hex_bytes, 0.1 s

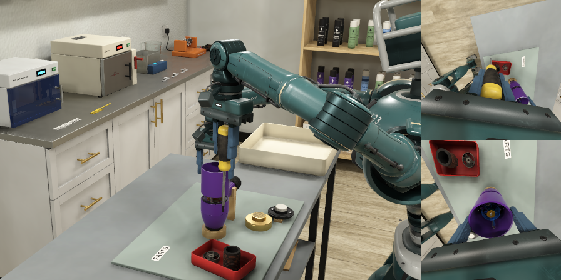R 25 592 1410, 0 100 1, -93 0 37, 81. L 40 407 1090, 0 100 -1, -71 0 71, 29. Base. Camera 1622, 1 33 94, 100 -2 0

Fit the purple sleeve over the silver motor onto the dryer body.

8007FF8588008008004F9800800800800800800FD8800800800
